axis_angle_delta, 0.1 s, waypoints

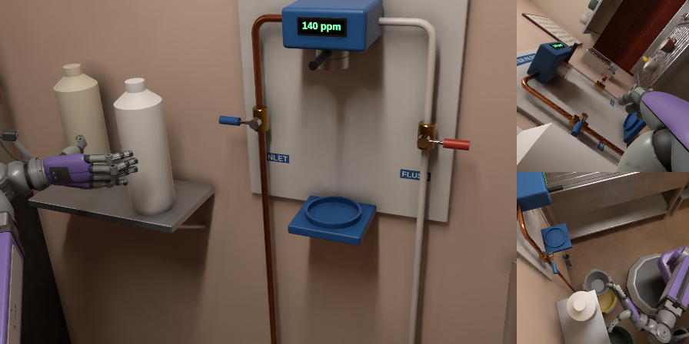R 581 108 184, 96 -26 10, -26 -97 0, 93, tips 15 -37 105, 21 129 100, 4 132 104, -13 132 100, -32 123 77. Camera -309 -639 644, 81 38 -44, 40 -91 -6

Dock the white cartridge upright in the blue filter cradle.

position: 4.0 -1.1 -1.1; rotation: -0.16 0.62 0.77 0.4; thumb: 0.0 1.6 1.0; index: 0.0 -1.6 1.3; middle: 0.0 -1.8 1.4; ring: 0.0 -1.7 1.4; little: 0.4 -1.3 1.5
